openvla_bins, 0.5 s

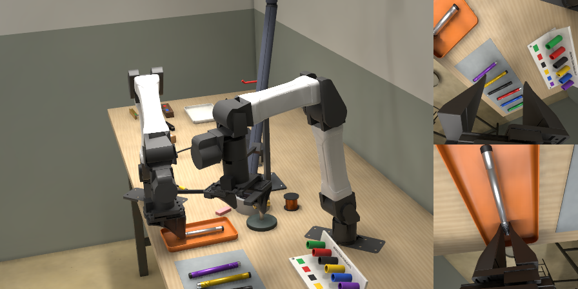R -91 235 1801, 4 93 37, 28 34 -90, 13. L 77 146 1608, 10 93 36, 85 11 -51, 75. Camera 891, -6 -93 -37

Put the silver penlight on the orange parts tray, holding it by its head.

128 125 128 129 128 128 115 128 128 128 128 128 128 255
